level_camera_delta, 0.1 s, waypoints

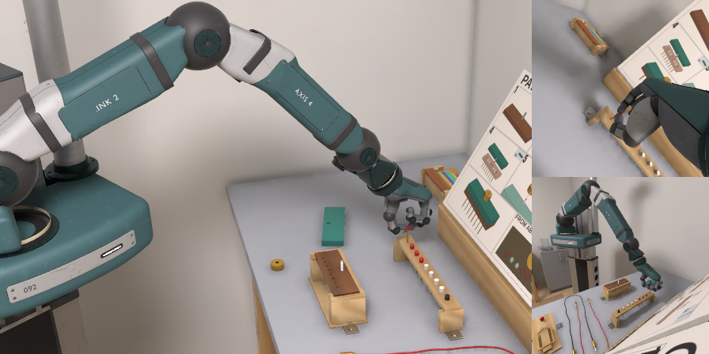R 222 766 1280, 1 100 0, 92 -1 40, 0, tips 18 36 106, 19 55 107, 6 44 65. Base. Camera 837, -3 44 90, 100 6 0

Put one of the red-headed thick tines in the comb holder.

R496462499500500500500t500503499i501498499m500500500 B499500500
